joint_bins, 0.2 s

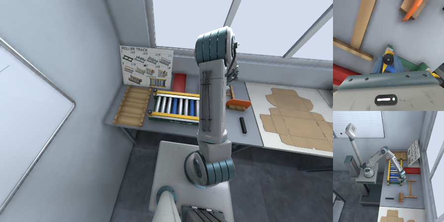R joints -19 43 -43 106 39 48 12, 546 -113 108, 0 0 -100, -84 -55 0, 29. Torso joints 556. Base. Camera -9 160 732, 52 7 -85, 14 -99 0

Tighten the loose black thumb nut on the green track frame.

121 133 117 128 138 132 149 0 129 128 128 128
